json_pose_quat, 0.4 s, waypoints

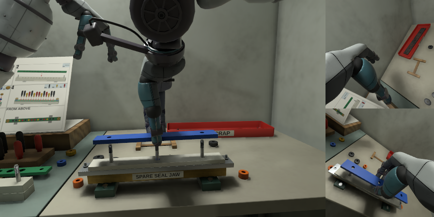R 560 53 120, 3 0 -100, 82 57 3, 26, tips 21 34 153, 34 81 155, 9 81 154. L 676 360 313, 0 0 -100, -100 0 0, 119, tips 21 14 152, 30 -130 154, 6 -130 154. Base. Camera 231 -173 242, 83 53 -17, 53 -85 -3
{"right": {"position": [0.560, 0.053, 0.120], "rotation": [0.015, 0.462, 0.887, 0.007], "gripper": 0.026, "thumb": [0.021, 0.034, 0.153], "index": [0.034, 0.081, 0.155], "middle": [0.009, 0.081, 0.154]}, "left": {"position": [0.676, 0.360, 0.313], "rotation": [0.001, 0.707, -0.707, 0.000], "gripper": 0.119, "thumb": [0.021, 0.014, 0.152], "index": [0.030, -0.130, 0.154], "middle": [0.006, -0.130, 0.154]}, "base": [0.000, 0.000, 0.000]}

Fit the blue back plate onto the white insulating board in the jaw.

{"right": {"position": [0.560, 0.053, 0.115], "gripper": 0.011, "thumb": [0.023, 0.056, 0.146], "index": [0.033, 0.070, 0.152], "middle": [0.008, 0.069, 0.150]}, "left": {"position": [0.676, 0.360, 0.312]}}
